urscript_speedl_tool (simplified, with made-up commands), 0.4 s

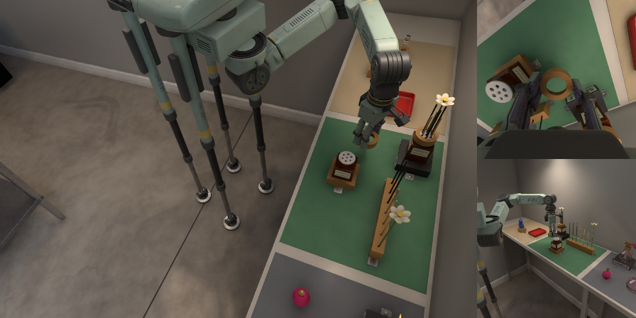R 283 771 606, 0 100 0, 80 0 60, 54. Base. Camera 868, -10 81 58, 99 12 0

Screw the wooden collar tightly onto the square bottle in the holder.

speedl(in_tool([-0.003, -0.086, -0.089, -0.01, 0.00, -1.52]), a=5)
rq_move(158)
set_base([0.000, 0.000, 0.000])
